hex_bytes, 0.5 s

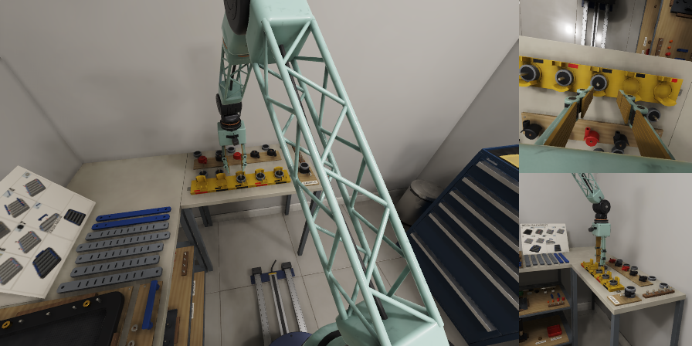R -124 681 787, 0 100 0, -99 0 -17, 61. Base. Camera 781, 0 68 74, 100 0 0

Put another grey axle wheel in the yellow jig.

50DBD387F800800800A6B800800800
